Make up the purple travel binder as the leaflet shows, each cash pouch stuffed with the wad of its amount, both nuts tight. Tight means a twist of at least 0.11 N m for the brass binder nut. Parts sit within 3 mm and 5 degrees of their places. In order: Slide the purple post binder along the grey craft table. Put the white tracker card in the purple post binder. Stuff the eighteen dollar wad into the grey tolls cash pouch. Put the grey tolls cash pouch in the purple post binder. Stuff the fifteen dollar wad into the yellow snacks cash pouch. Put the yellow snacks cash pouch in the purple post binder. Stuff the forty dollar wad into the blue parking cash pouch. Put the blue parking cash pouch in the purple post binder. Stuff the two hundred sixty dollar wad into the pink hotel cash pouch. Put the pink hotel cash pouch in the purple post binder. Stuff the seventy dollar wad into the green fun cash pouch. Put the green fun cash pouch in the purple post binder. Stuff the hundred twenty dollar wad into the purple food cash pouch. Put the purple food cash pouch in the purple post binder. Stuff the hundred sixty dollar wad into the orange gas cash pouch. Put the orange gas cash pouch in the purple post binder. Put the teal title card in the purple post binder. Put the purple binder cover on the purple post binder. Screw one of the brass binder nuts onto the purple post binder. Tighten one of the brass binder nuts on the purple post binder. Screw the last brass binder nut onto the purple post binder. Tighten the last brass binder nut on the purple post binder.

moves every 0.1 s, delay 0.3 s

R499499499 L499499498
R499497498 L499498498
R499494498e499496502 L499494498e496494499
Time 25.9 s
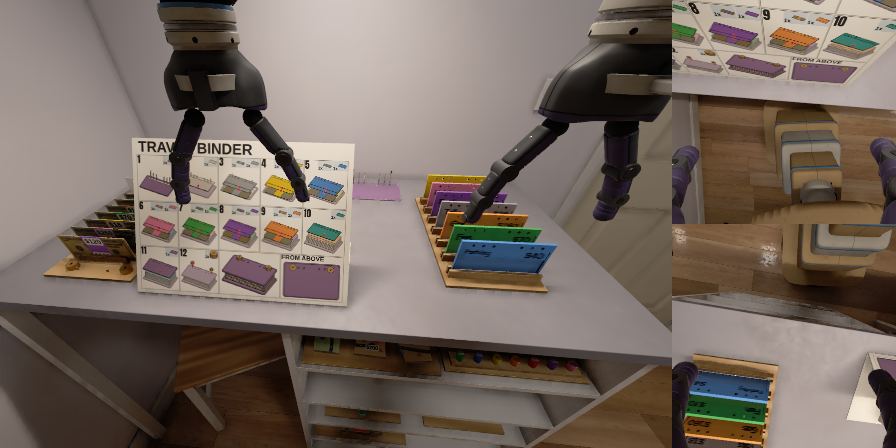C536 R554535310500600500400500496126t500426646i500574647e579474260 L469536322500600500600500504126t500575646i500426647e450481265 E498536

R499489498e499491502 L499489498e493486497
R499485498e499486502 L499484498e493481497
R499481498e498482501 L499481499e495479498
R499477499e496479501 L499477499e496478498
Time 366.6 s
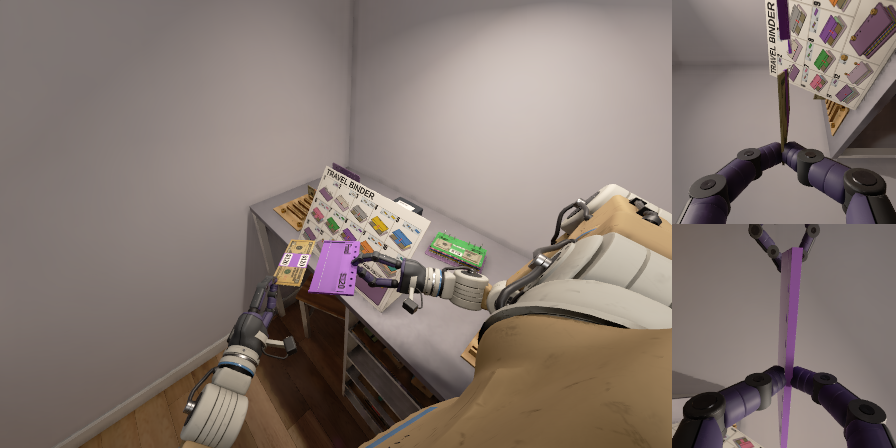C539 R510608349404502528501400507000t500495645i500510646e602558325 L465608336514502599504600497000t500506644i500494646e421599222 E460539

R487498500
R490496499
R492494499
R492495500
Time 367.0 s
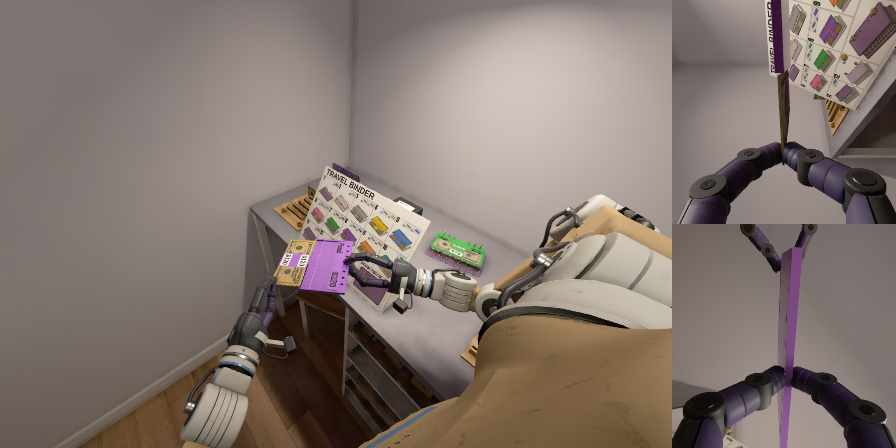C539 R505609350404498528504400508000t500495645i500510646e600563326 L465608336514502599504600497000t500506644i500494646e421599222 E460539

R491496500
R489498500
R487499500
R485500501
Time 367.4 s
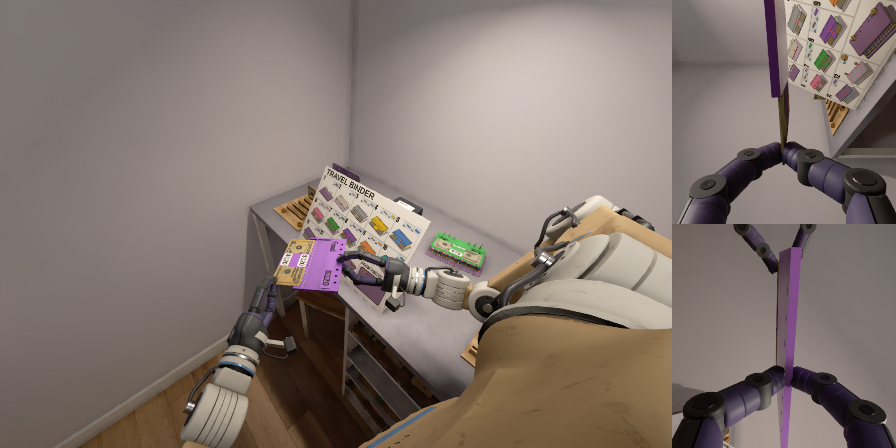C539 R501607351404498528504400508000t500495645i500510646e599563326 L465608336514502599504600497000t500505644i500494646e421599222 E460539

R486500500
R488500500
R492499499
Lt500473483i500543464
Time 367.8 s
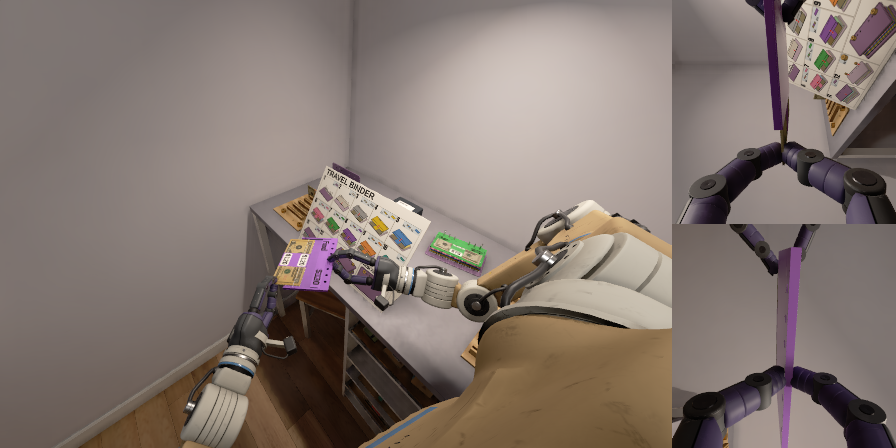C539 R495608352404498528504400508000t500495645i500510646e597566327 L465608336514502599504600497000t500505644i500494646e421599222 E460539

hold
hold
R501499499
hold
R500498500
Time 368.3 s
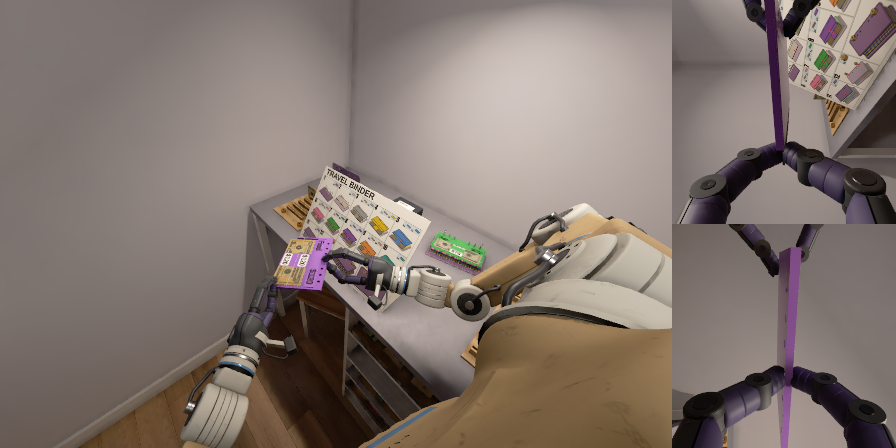C539 R493608352404498528504400508000t500495645i500510646e596567327 L465608336514502599504600497000t500506645i500494646e421599222 E460539

R500498499
hold
Ri500456466
Lt500479487i500535475
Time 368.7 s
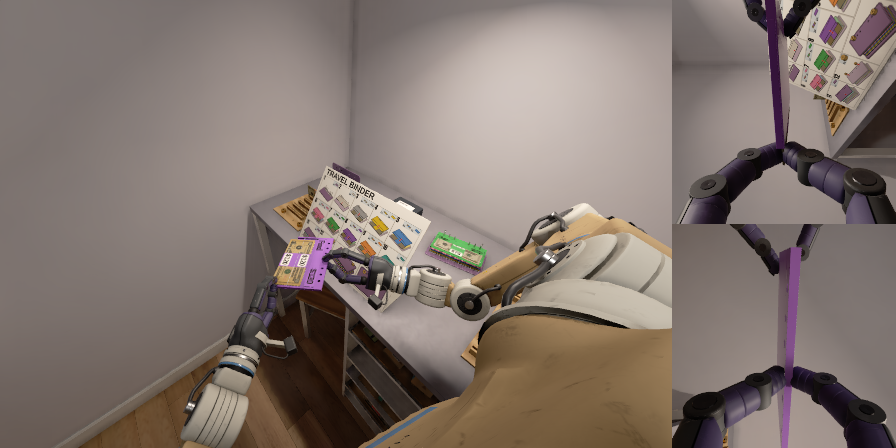C539 R494608352404498528504400508000t500495645i500510646e596567327 L465608336514502599504600497000t500506645i500494646e421599222 E460539

Lt500492497i500513494
Lt500501500i500499500
Lt500503500i500497500
Lt500505499i500496499
Lt500508500i500493500
Lt500506501
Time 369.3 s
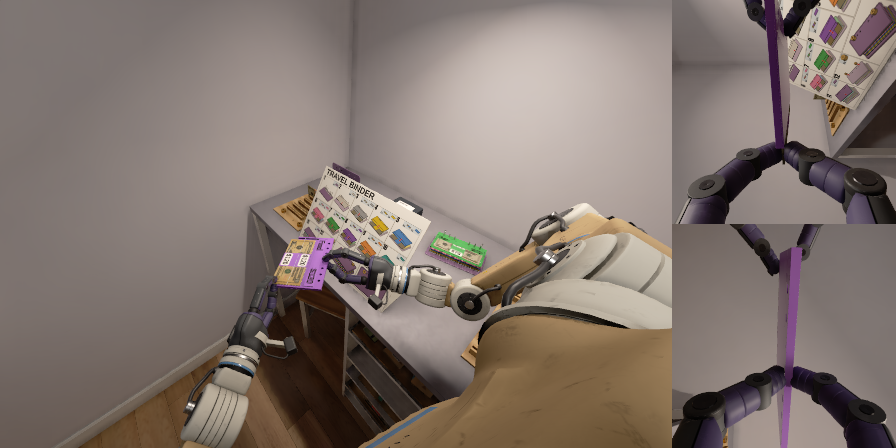C539 R494608352404498528504400508000t500495645i500510646e596567327 L465608336514502599504600497000t500508645i500492646e421599222 E460539

hold
L501498498
L504498497498500500500
L509498496497500499500
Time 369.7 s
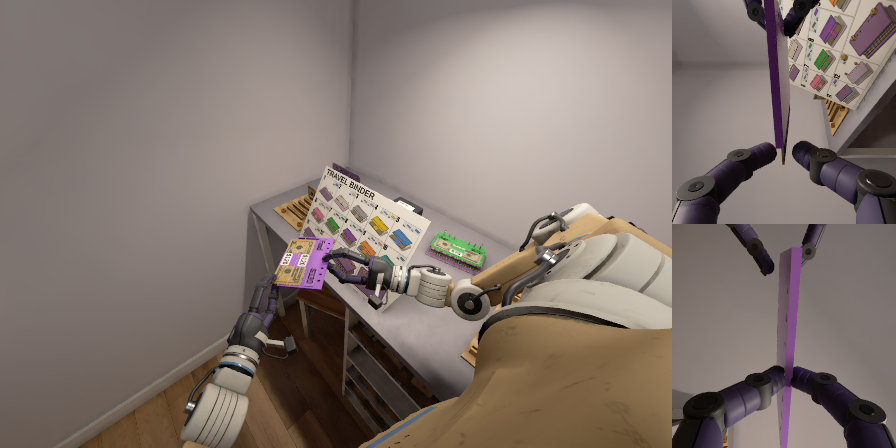C539 R494608352404498528504400508000t500495645i500510646e596567327 L465608336514502599504600497013t500515646i500485646e421599222 E460539

L511498495497499499500e504499504
L511497495497499500500e504499505
L507498496498500500500
L502498498
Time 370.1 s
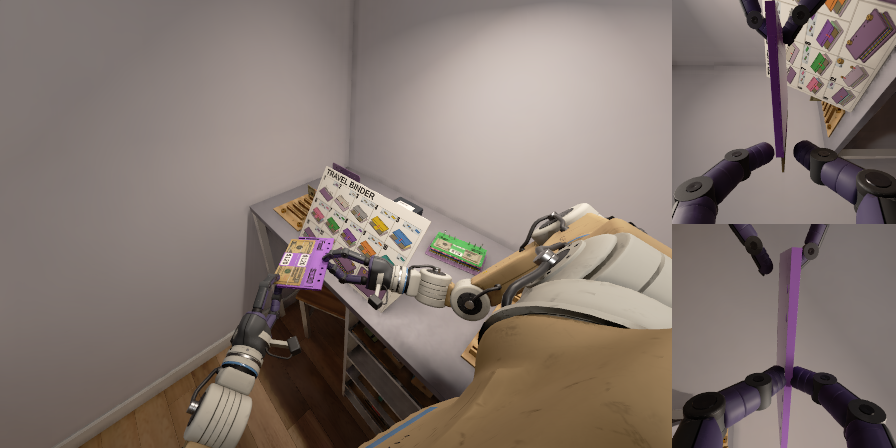C539 R494608352404498528504400508000t500495645i500510646e596567327 L468608335514505599505600494014t500515646i500485647e422599223 E460539

hold
hold
hold
Lt500495500i500505500
hold
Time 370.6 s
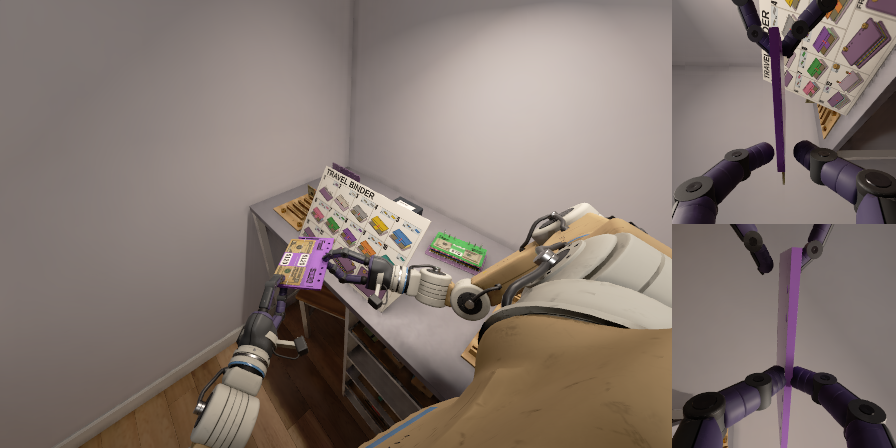C539 R494608352404498528504400508000t500495645i500510646e596567327 L470608335514507599505600492014t500515646i500485647e423599223 E460539

Lt500495500i500505500
Lt500495500i500505500
Lt500495500i500505500
Rt500526483i500456465 Lt500495500i500505500
Lt500495497i500509496
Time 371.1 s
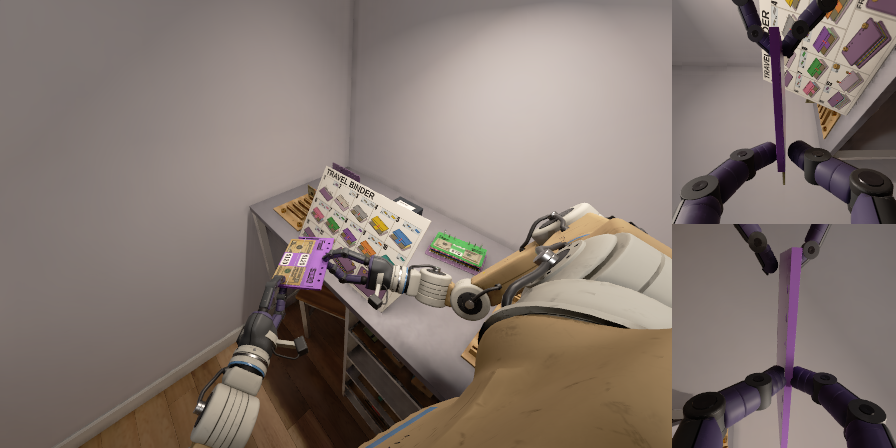C539 R494608352404498528504400508000t500495645i500510646e596567327 L470608335514507599505600492004t500510646i500490647e423599223 E460539

Lt500483490i500527484
Lt500473481i500540469
Lt500470479i500542466
hold
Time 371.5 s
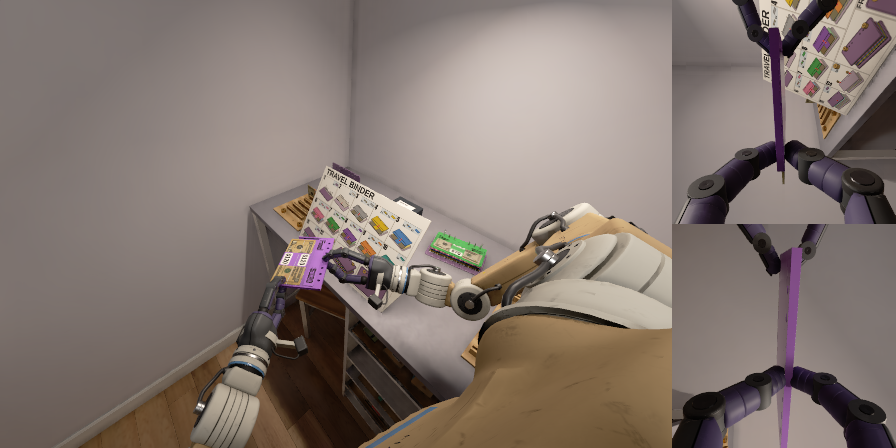C539 R494608352404498528504400508000t500495645i500510646e596567327 L470608335514507599505600492000t500507646i500492647e423599223 E460539

Rt500521488i500464476 Lt500471481
Rt500507497i500486494
Rt500499500i500501500
Rt500497500i500503500
Rt500496500i500505500
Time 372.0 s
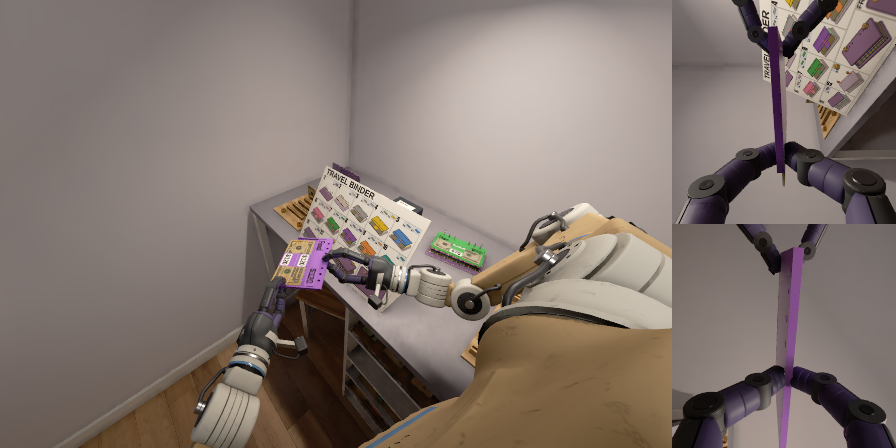C539 R494608352404498528504400508000t500495645i500510646e596567327 L470608335514507599505600492000t500505645i500493646e423599223 E460539

Rt500487500i500510500
Rt500486500i500508500
Rt500490500i500504500
Rt500498500
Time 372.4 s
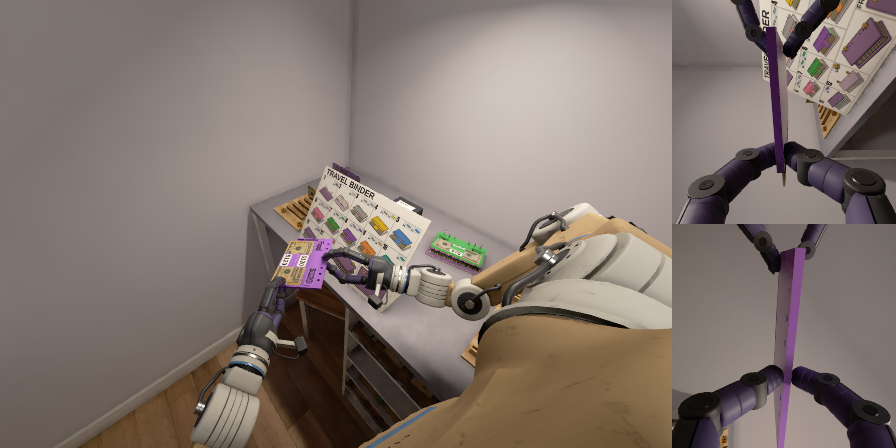C539 R494608352404498528504400508007t500490645i500514646e596567327 L470608335514507599505600492000t500505645i500493646e423599223 E460539

hold
hold
R502499498
R505499497 L500498498500500501500
R511499495 L500499498501500505500
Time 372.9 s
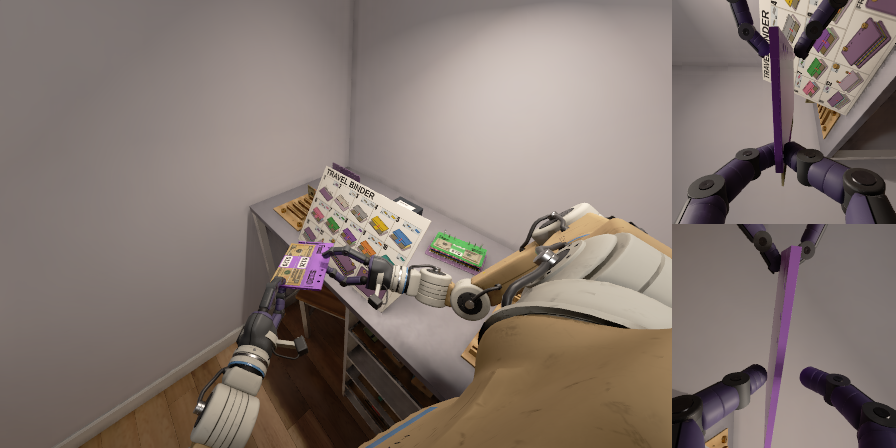C539 R494608352404498528504400508024t500479645i500520646e596567327 L470608335514507599505600492000t500505645i500493646e423599223 E460539

R514498493500499500500 L500499498502501512500
R510497494500498496500 L500498499504502524500
R503496496499496493500 L499498499505503535500
R497495497498495490500 L500498498506503543500
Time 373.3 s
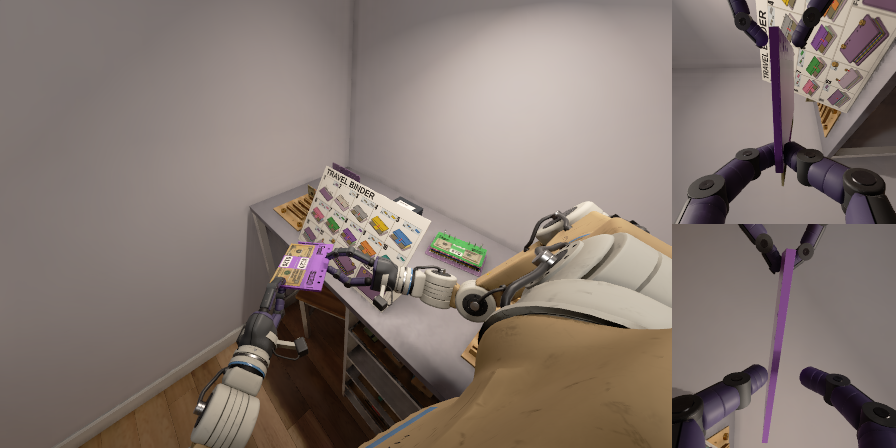C539 R498608351404498528504400508023t500479645i500520646e598565326 L470608335514508599497600493000t500505645i500493646e422598224 E460539

R495495497497494489500 L500499498507503548500e491483516
R493494497497494488500 L500498498507504551500
R492494496497493488500 L500498499507504550500
R490493495497493487500 L500498498507504550500
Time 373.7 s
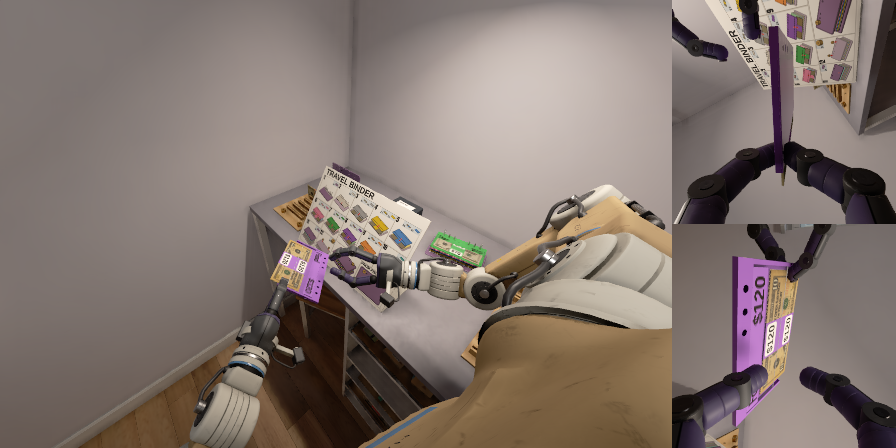C539 R497608350403511522491401510023t500480645i500520646e600556328 L470608335514507599442581502000t500505645i500493646e418593229 E460539

R489493495497494487500 L500499498507504550500e497480518
R485491494498494488500 L500498498507504551500
R482490493498494488500 L500498499507504549500
R481489493497494488500 L500498499507504550500
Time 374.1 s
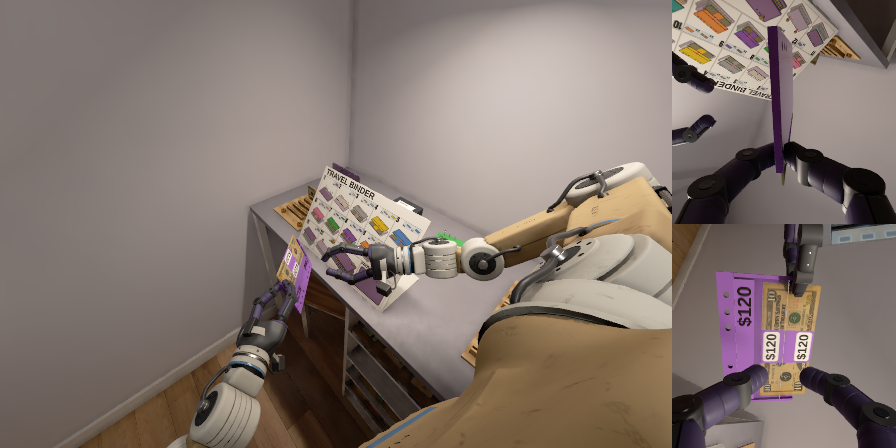C539 R493606348405529512472405513023t500480645i500520646e601549329 L469608335514508599403520512000t500505645i500493646e415586236 E460539

R483490493497494489500 L500498498508504550500e502492508
R486492494498495491500 L500499498507503546500e502500501
R488493495499496492500 L500499498506503541500e501502500
R492494496499497494500 L500498498504502530500e501501500
